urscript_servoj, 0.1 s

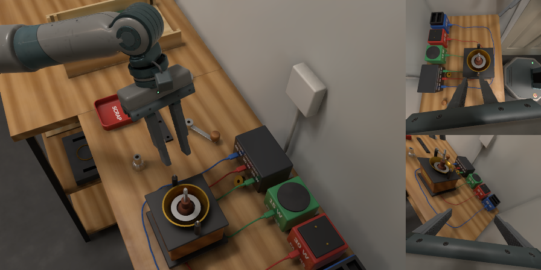R joints -4 2 10 115 29 -68 115, 579 -231 164, 71 31 -63, 65 -64 42, 128. L joints 32 18 -30 92 48 -93 138, 623 107 180, 9 -38 -92, -97 -23 0, 35. Torso joints 930. Camera 503 -313 831, 23 55 -80, 93 -36 2
servoj([-0.0694, 0.0300, 0.1790, 2.0114, 0.5144, -1.1874, 1.9986]) # right
rq_move(0) # right
servoj([0.5521, 0.3223, -0.5298, 1.6089, 0.8362, -1.6312, 2.4103]) # left
rq_move(186) # left
set_torso([0.930])

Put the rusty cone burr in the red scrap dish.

servoj([-0.0690, 0.0303, 0.1793, 2.0130, 0.5146, -1.1892, 1.9995]) # right
servoj([0.5815, 0.2415, -0.5622, 1.6685, 0.7790, -1.6964, 2.5474]) # left
